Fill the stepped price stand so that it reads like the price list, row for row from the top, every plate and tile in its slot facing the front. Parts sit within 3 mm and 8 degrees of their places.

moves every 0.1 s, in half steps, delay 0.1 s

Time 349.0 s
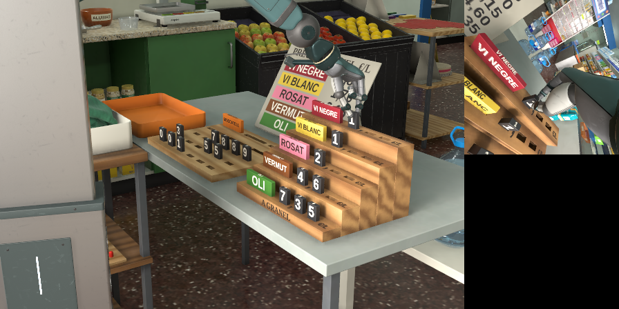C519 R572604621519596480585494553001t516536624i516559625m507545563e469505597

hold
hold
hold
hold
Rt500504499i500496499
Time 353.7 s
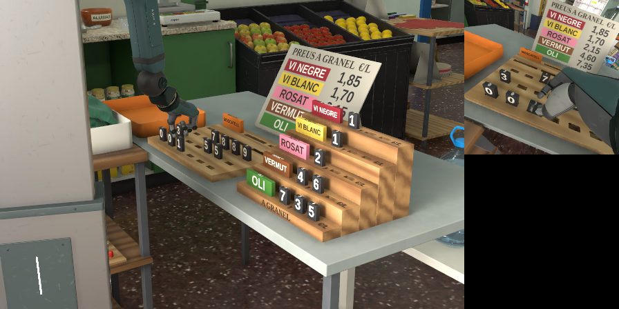C519 R462639694481591537589500546008t516531625i515563626m506544574e438507643

R500514500t499505500i500494500
Ri501494500
Rt500502499i500497499
Rt501506498i501494498m500500498
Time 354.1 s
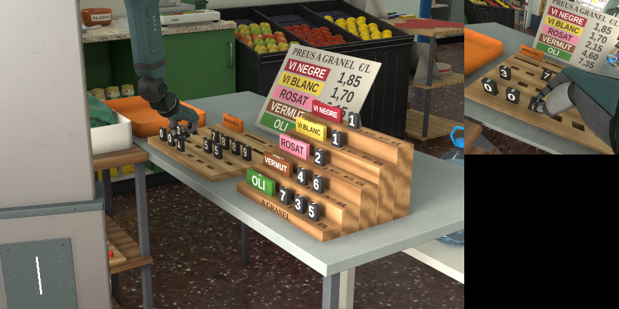C519 R462642694481591537589499546002t515535625i516558626m506544574e438510644

Rt501508497i501493497m500500497
Rt501509497i501492497
R501498498m500500497
R506494491t501508498m500500497
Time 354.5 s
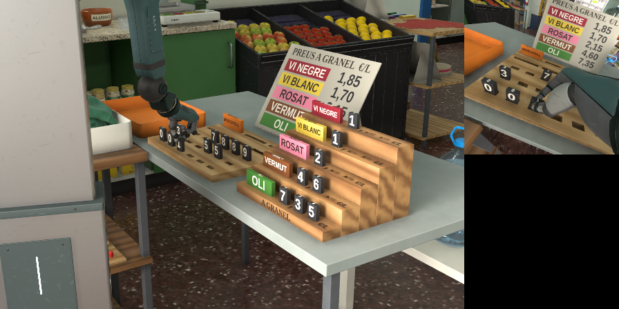C519 R462643694481591537589499546001t515535624i516558626m506544572e438510644

R511492485499500497500m500500497
R512494481497500497500
R512498481496500498500m500500497
R511504485496500498500
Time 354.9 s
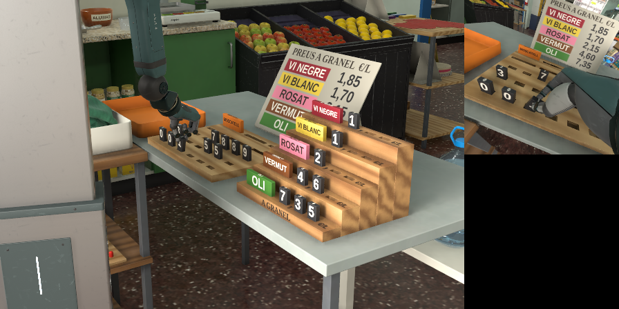C519 R463642692482591537589499546001t515535624i516557625m506544569e439509642

R510508487496500498500
R507512488m500500497
R506512490498500499500
R504502495
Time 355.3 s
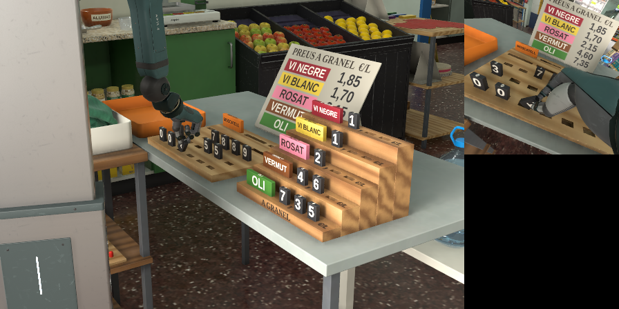C519 R466643689483592534589499546001t515535625i516557625m506544566e441509642

R503488497
R507474492498500499500
R513466484497500497500
R530460469493500495500
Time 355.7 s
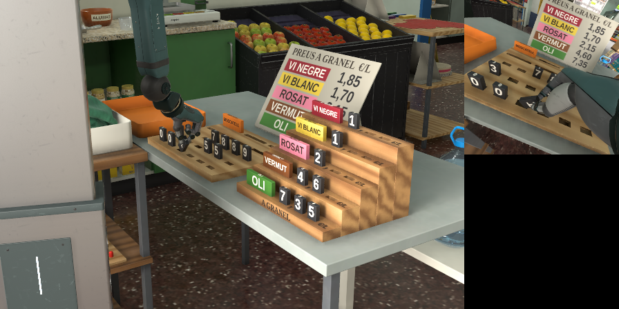C519 R467641687484593533589499546001t515535625i516557625m506544565e441507640

R547458454488500493500
R562458437484500491500
R571460427483500489500
R575464423483500489500
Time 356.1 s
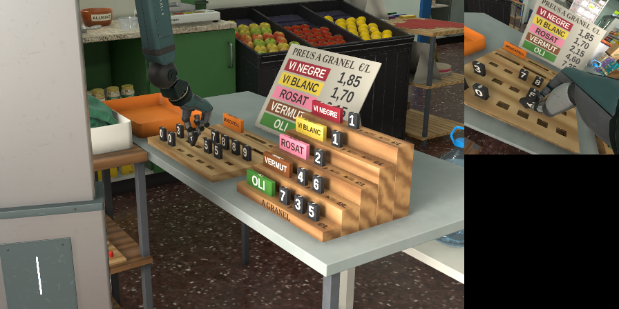C519 R475633678489596527589498546001t515535625i516557625m506544564e443499632

R577468421483500489500
R578470420483500489500
R578470420483500489500
R580470420483500489500
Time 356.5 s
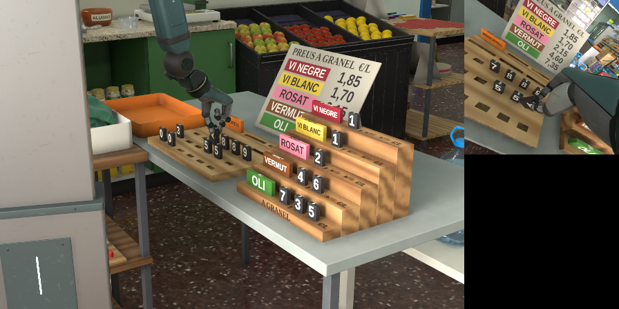C519 R491626662496599515589496546001t515535625i516557625m506544564e447492621

R578470420483500489500
R578468420485500489500
R579468418485500489500
R579470418485500489500
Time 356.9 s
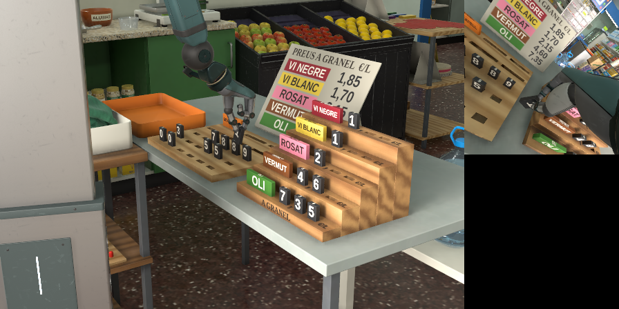C519 R507620646504600504588495547001t515535625i516557625m506544564e450488610

R578470420485500489500
R576470419485500489500
R577470417485500489500
R577470417485500489500
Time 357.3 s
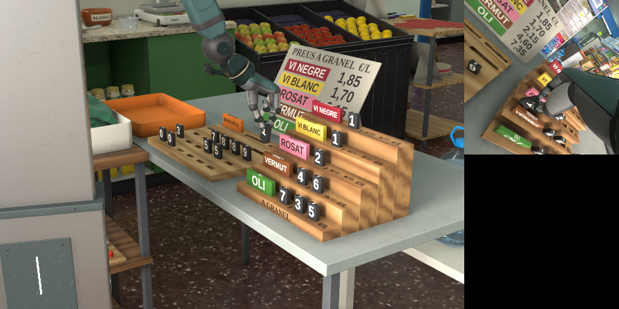C519 R521614632510599494588494547001t515535625i516557625m506544564e453486601

R578470420485500489500
R578472420485500489500
R579478418484500491500
R578494420486500492500
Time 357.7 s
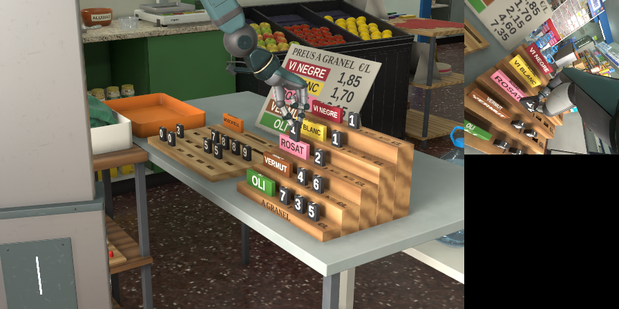C519 R539607613518597483587492548001t515535625i516557625m506544564e456487593

R578512426487500490500
R564538444490500492500
R546554462493500495500
R526554483
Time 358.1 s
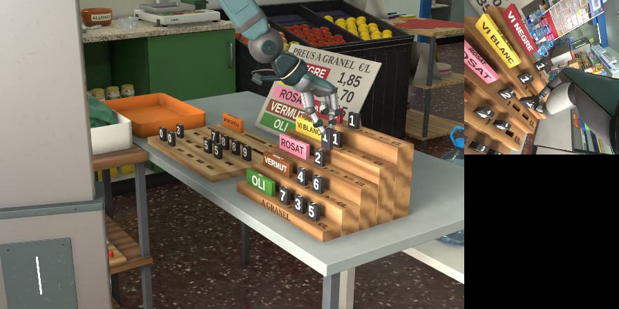C519 R555609598523594474587492549001t515535625i516557625m506544564e463494588

R513542495
R504522500
R500508500
R499500502501500498500
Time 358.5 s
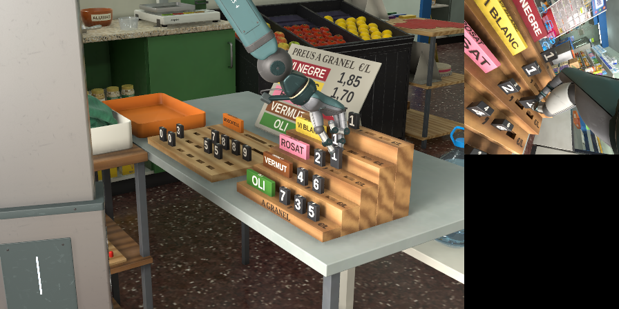C519 R559618596524593473587492549001t515535625i516557625m506544564e468501587

R497500501
hold
hold
R500500500
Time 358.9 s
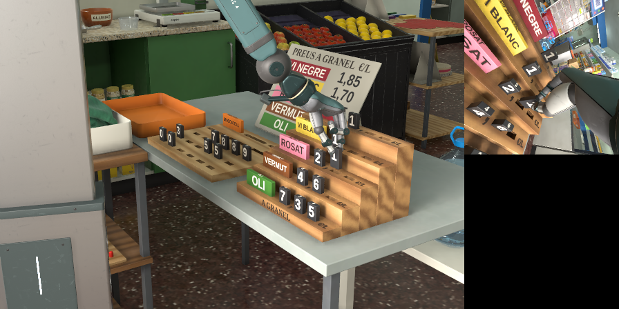C519 R558618596524593473587492549001t515535625i516557625m506544564e468501587

R500504500498500504500
R500508500498498506500
R501512498498498506500
R500512500
R500512500
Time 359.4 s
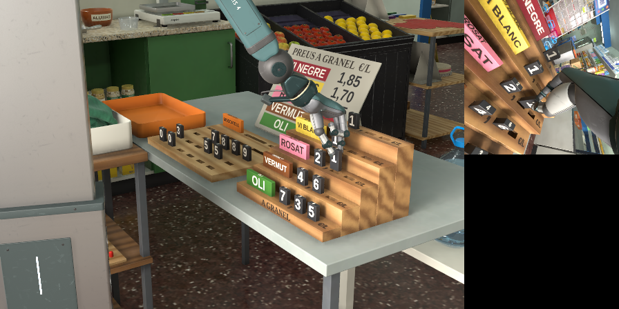C519 R558619596522593472587494550001t515535625i516557625m506544564e468502587

R500512500
R500512500
R500512500
R500512500
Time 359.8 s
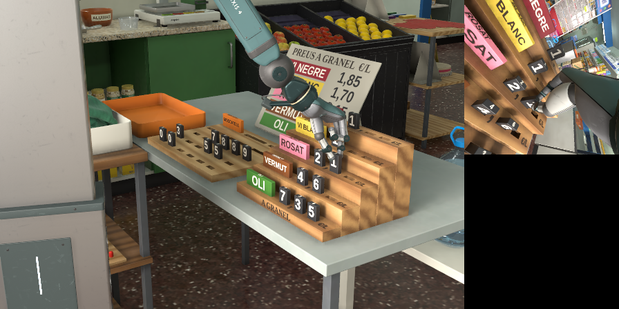C519 R558622596521594472587495550001t515535625i516557625m506544564e469504587

hold
hold
hold
hold
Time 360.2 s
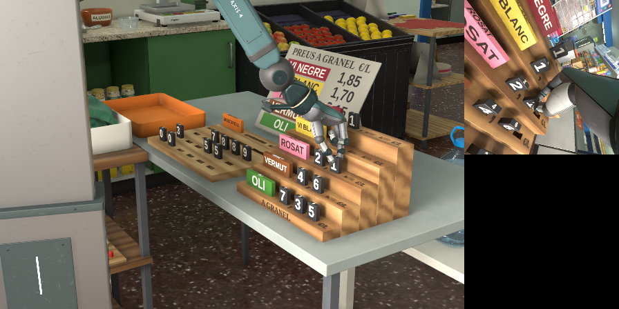C519 R559624596521594472587495550001t515535625i516557625m506544564e470505587

hold
R498500499t501505499i501496499
Rt500501500i500499500
R498500499t500498500i500502500
R498496499t500496500i499504500
R496486498t500492499i499508499m500500502
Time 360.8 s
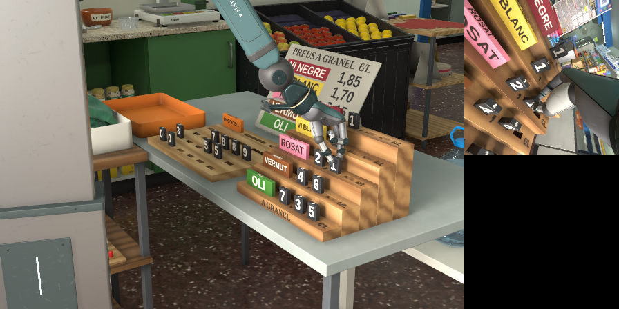C519 R558624596522593472587495550003t515534625i516558626m506544564e470505587

R494470500i499508500m500498504
R488448504t500496500i500505500m500498505
R478432512502500501500m500498504
R459430531507500505500m500499503
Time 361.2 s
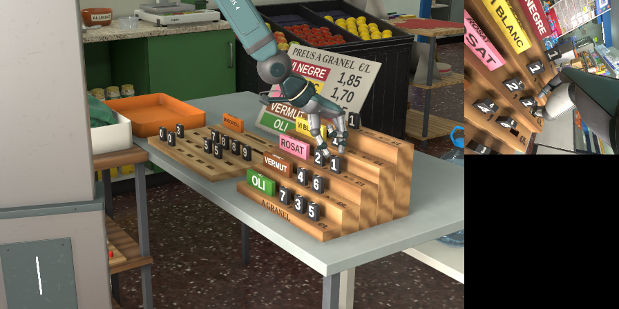C519 R557620596522593472587495550012t515527624i515566625m506543567e467500587

R443438550510502508500m500500502
R430462566511502509500m500500502
R425490577513500512500m500500502
R423510583514500512500m500500502
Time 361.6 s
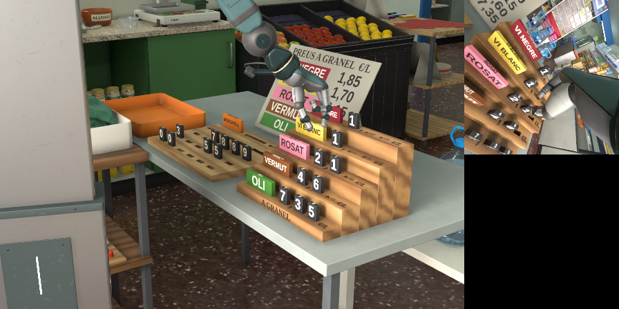C519 R546606605518596477587495549013t515527625i516566625m506542571e458488590

R424520586514502512500m500501502
R424522586515502511500
R425522584515500511500
R424524586514500512500m500501501
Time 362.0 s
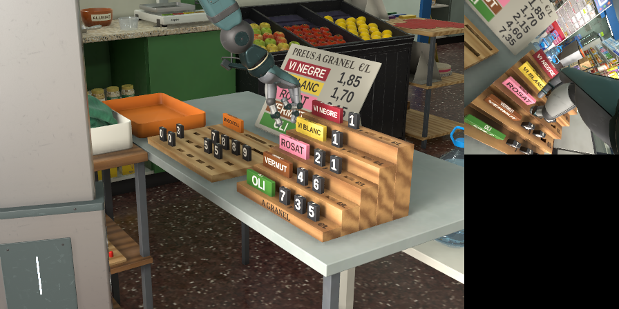C519 R530609622510599487588497548013t515527625i516566625m506542573e453485597

R424524586514500512500
R424524586515500511500
R422522585515500511500
R421522587514500512500
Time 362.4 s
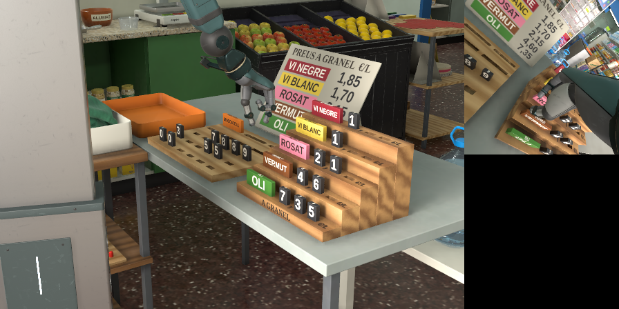C519 R515614640503600497588499548013t515527625i516566625m506543574e450485605

R423522587514500512500
R423524587515500511500
R422524585515500511500
R422524585515500511500
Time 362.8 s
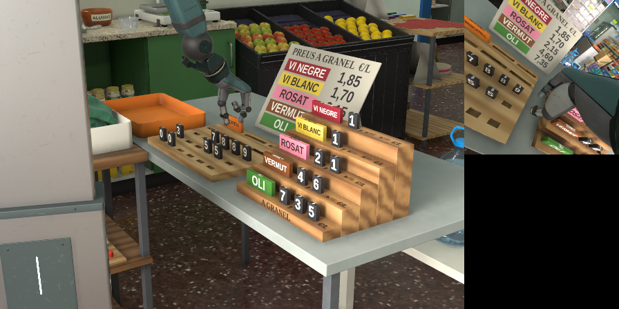C519 R499618657495600507588501547013t515527625i516566625m506543574e446487615

R421522587515500511500
R421522587515500511500
R422524585517500511500
R422524585518500509500
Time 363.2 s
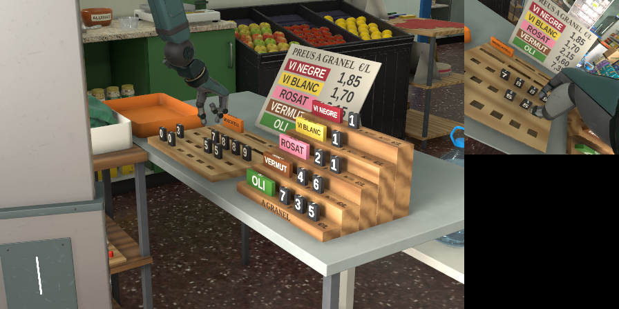C519 R483623675488598517588503548013t515527625i516566625m506543574e442491625

R422524585517500511500
R423526583517500511500
R424528581517500511500
R432532572518500509500
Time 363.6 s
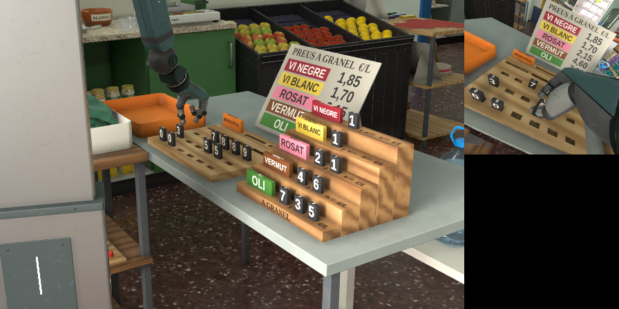C519 R468628692481594529588504548013t515527625i516566625m506543574e436496636

R443532561514500508500
R460532540510500506500
R475528524
R489518511504500502500
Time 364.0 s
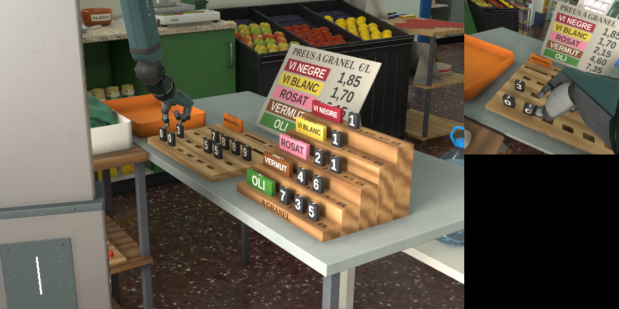C519 R456635705475589537588504548013t515527625i516566625m506543574e432504644

hold
hold
hold
hold
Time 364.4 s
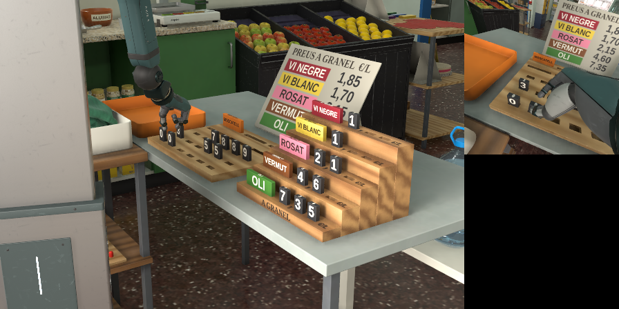C519 R455637706475589539588504548013t515527625i516566625m506543574e432507646

R501512503t500506500i500495500
R503524503
R502528501t500506500i500495500
R502522501t500506500i500495500
R501512498t500505500i500495500
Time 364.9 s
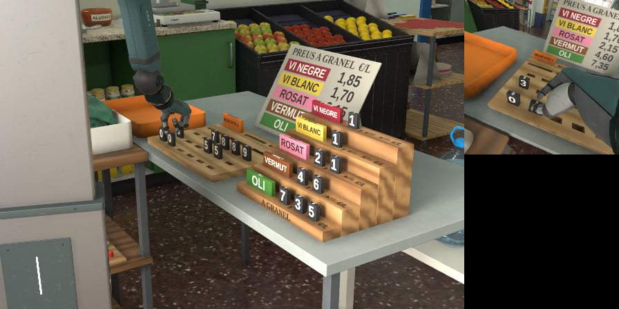C519 R455641707475589538588504548006t515532625i516562626m506543574e432510648

Rt500505500i501495500
Rt500502499i501498499
Rt500506498i501494498m500500499
R500502500t500508497i501493497m500500497
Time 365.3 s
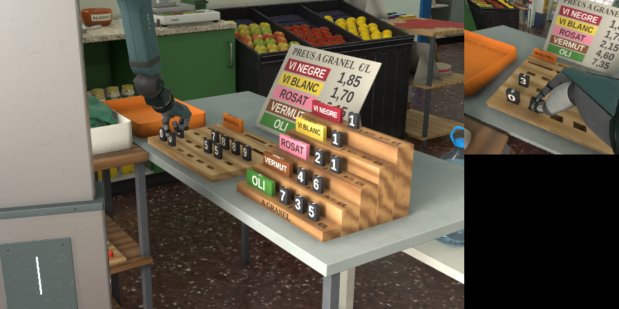C519 R455642706475589539588504548001t515535625i516559626m506543574e433512648

hold
R501500498i501493498m500500497
R507496494498500499500m500500497
R512492486496500498500m500500497
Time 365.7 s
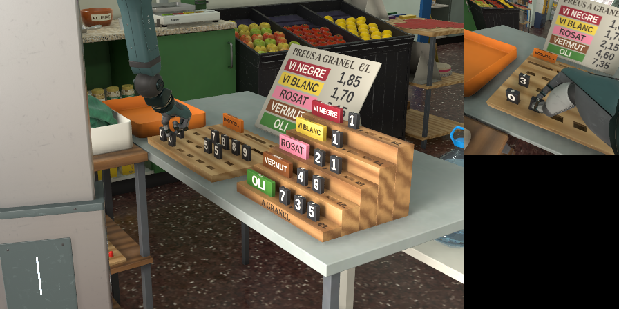C519 R455643706475589539588504548000t515536624i516559625m506543571e433512648

R514492482496500498500
R512496481497500497500i501492498m500500497
R511504485
R508512486496500498500
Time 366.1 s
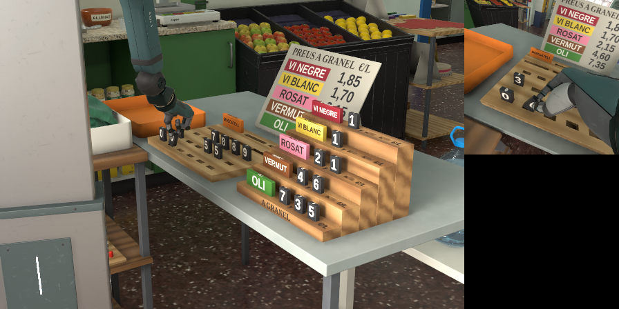C519 R457641703476590537588504548000t515536624i516559626m506543568e434510646

R507514488t501507498m500500497
R506512491
R502502494
R502490496m500501499
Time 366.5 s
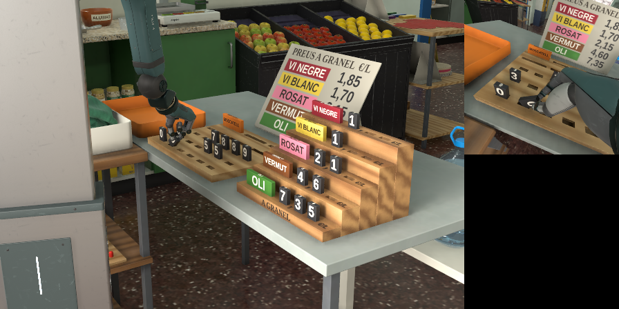C519 R459644701477591535588504548000t515536624i516558626m507544565e436511646

R506476491498500499500
R513468484497500497500
R527464466493500495500
R541464448490500494500
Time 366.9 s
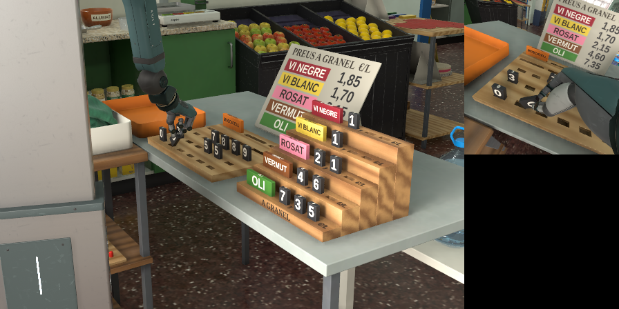C519 R460640699478591534588504548000t515536624i516558626m507545564e436507644

R555466429487500490500
R563470420485500489500
R567476415485500489500
R569478411485500489500
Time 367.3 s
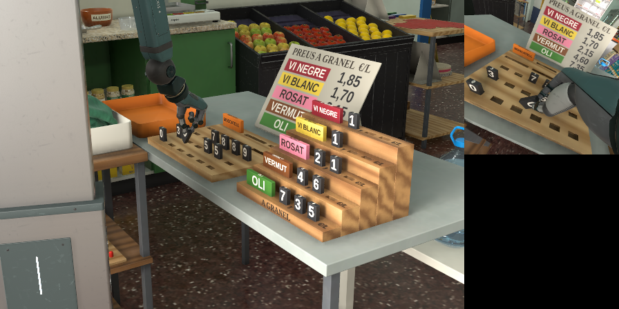C519 R470633685483595526588502547000t515536624i516558626m507545564e440499635

R569480411485500489500
R569480411485500489500
R569480411486500488500
R569480409486500488500
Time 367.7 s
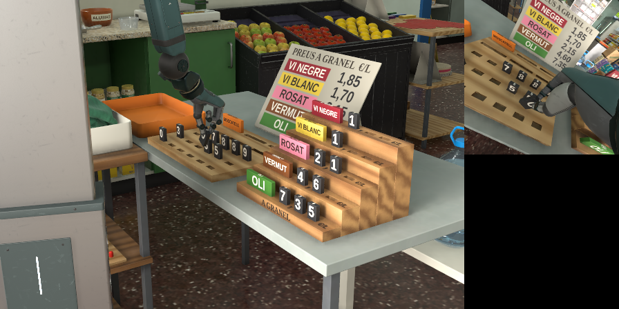C519 R484629667491598516588501547000t515536624i516557626m507545564e446494625

R567480409486500488500
R569480409486500488500t502507498
R569480411486500488500
R569480409484500487500
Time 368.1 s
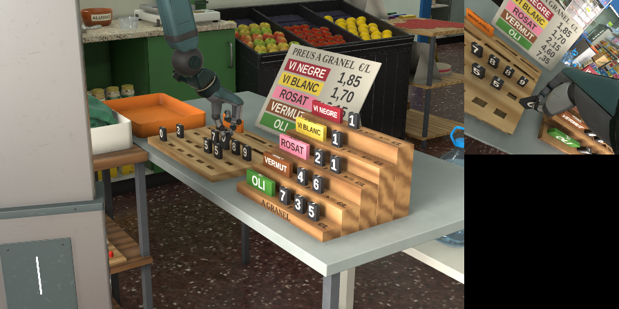C519 R496625651499600507588498547000t515536624i516557626m507545564e450490614

R569480409483500489500
R567480409483500489500
R567480409484500487500
R567480409484500487500
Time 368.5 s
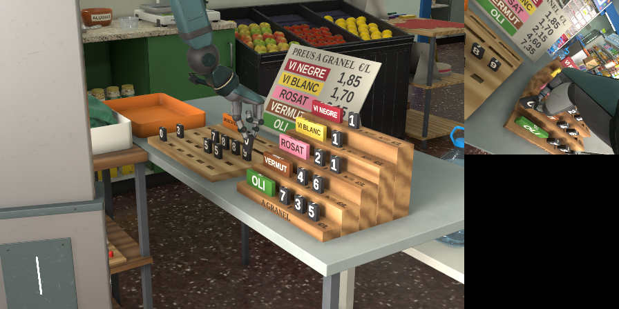C519 R512621631508600495588495547000t516536624i516558626m507545564e453488603

R567480409484500487500
R567480409484500487500
R567482409483500489500
R567482411483500489500
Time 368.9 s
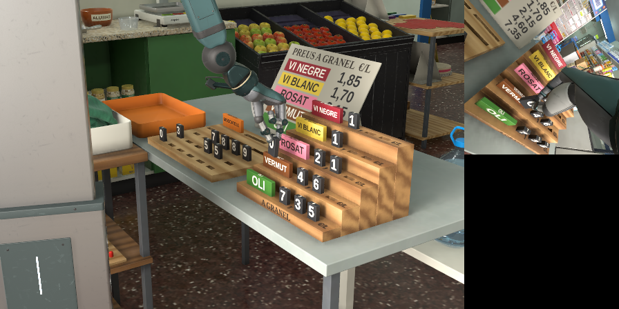C519 R526616612517597484587493548001t516536624i516558626m507545564e456488594

R567484409483500489500
R569490411483500489500
R568506413483500489500
R565524421485500489500
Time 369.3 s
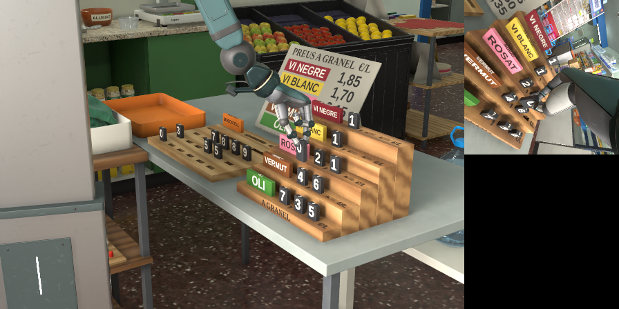C519 R541613594524593472587492549001t516536624i516558626m507545564e460490586

R553546439489500491500
R539560462493500495500
R522556483
R510540496
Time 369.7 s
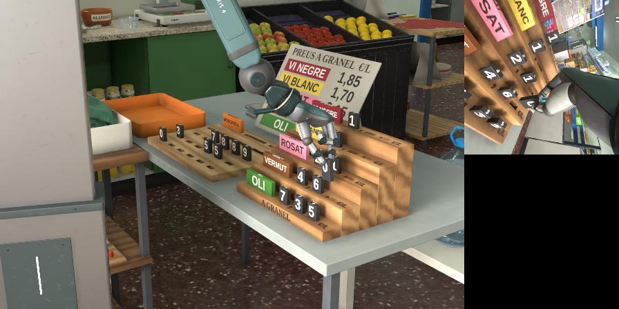C519 R552621581529589465586492550001t516536624i516558626m507545564e468500581

R502522501
hold
hold
hold
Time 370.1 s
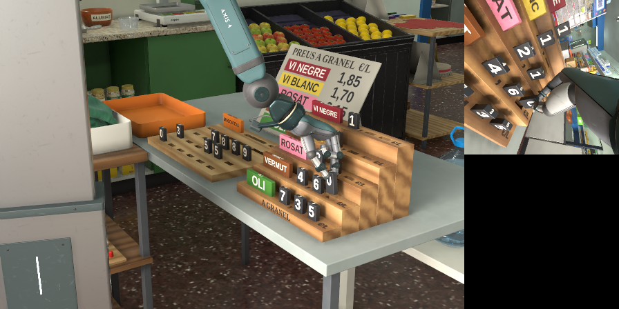C519 R553627580529589464586492550001t516536624i516558626m507545564e470505581

hold
R499502502496496498500
R497506503491490496500
R494510504488488497500
R495512502492492499500
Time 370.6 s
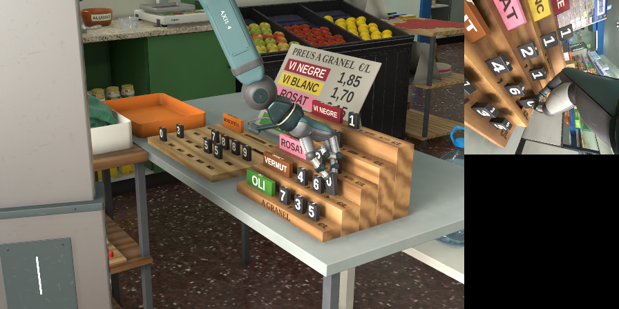C519 R553628581532587462584493554001t516536624i516558626m507545564e471505581

R497512501
R500512500
R500512500
R501510498
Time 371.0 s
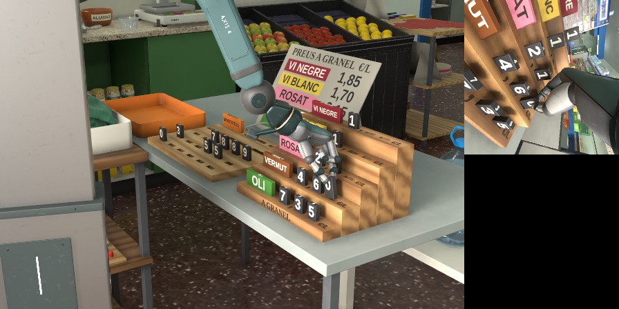C519 R553630581533586461583494556001t516536624i516558626m507545564e471507581

R505504493498500499500
R506504491
R505506493498500499500
R502510496
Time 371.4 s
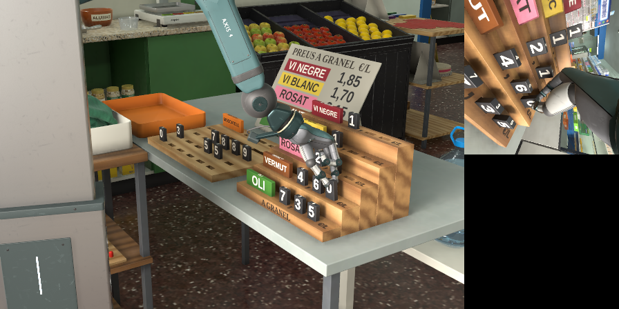C519 R554632580533585460583494556001t516536624i516558626m507545564e472509581

R502510496
Rt500507498i501492497
hold
hold
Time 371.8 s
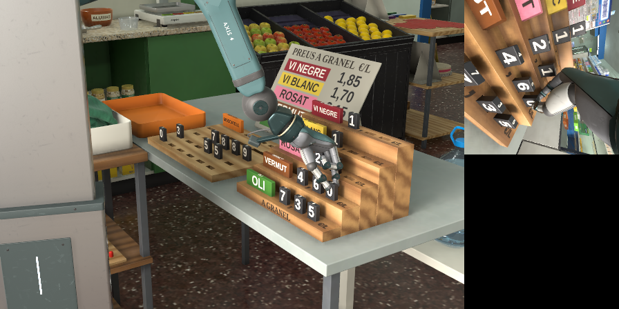C519 R554633579533585460583494556001t516536624i516558626m507545564e473510581

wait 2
Rt500504499i501495499
R498500499t500501500i500499500
Rt500498500i500502500
R496498498t500496500i499504500
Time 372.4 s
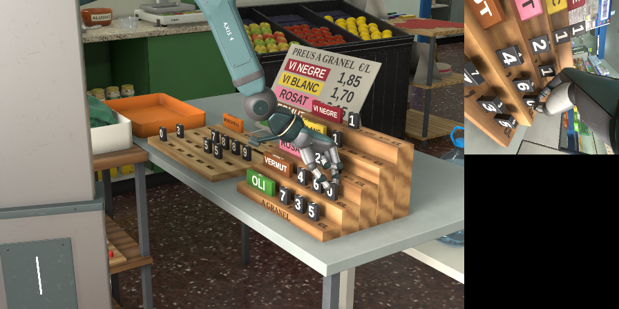C519 R554633579533585460583494556001t516535625i516558626m507545564e473510581

R496486498t500492499i499508499m500500502
R494470500m500498504
R485452509m500498505
R476440522504500502500t499498500i500501500m500498505
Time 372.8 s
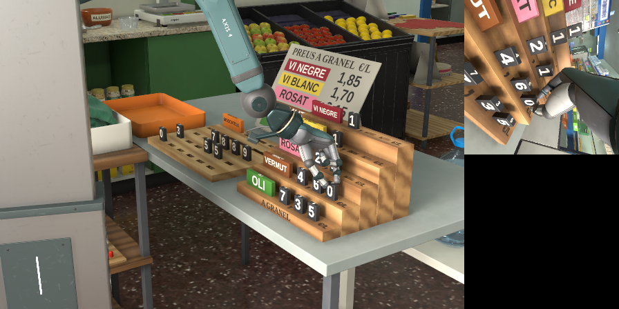C519 R553630579533585460583494556011t516529624i515565625m507544566e472507581

R460444544510502506500m500499504
R449456568515502511500m500500502
R442478584518502514500m500500502
R441496591520502515500m500500502
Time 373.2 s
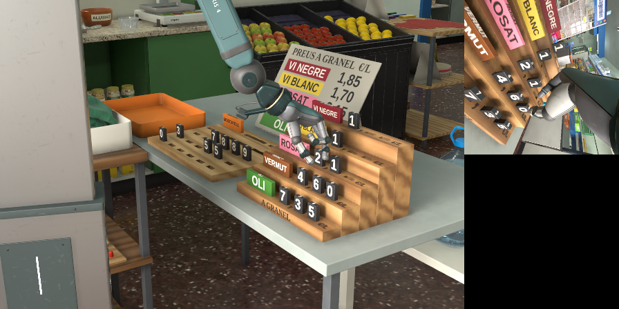C519 R545619588530589465583493555013t515527624i515567625m507542571e465496584

R443508593520504515500
R442514595520504515500m500501502
R442516595521504513500
R441516597519504512500
